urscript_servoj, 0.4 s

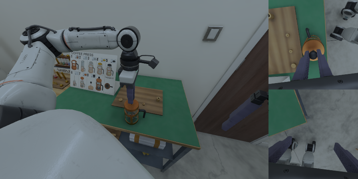R joints 115 34 -93 101 -67 97 -112, 421 -128 235, 0 0 -100, 0 -100 0, 128. L joints 123 66 -107 125 109 -93 -1, 348 271 178, 0 0 -100, -86 -51 0, 22. Torso joints 366. Base. Head 42 40. Camera 132 57 493, 57 51 -64, 67 -74 0
servoj([2.0085, 0.5878, -1.6255, 1.7639, -1.1760, 1.6846, -1.9524]) # right
rq_move(0) # right
servoj([2.1518, 1.1477, -1.8741, 2.1868, 1.8950, -1.6246, -0.0199]) # left
rq_move(211) # left
set_torso([0.366])
set_base([0.000, 0.000, 0.0000])
set_head([0.7362, 0.6992])

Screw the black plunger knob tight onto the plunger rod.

servoj([2.0079, 0.5857, -1.6259, 1.7593, -1.1758, 1.6858, -1.9545]) # right
servoj([2.0847, 1.1504, -1.8161, 2.1904, 1.8703, -1.6407, -0.9152]) # left
rq_move(255) # left
set_base([0.000, 0.000, 0.0001])
set_head([0.7333, 0.6996])
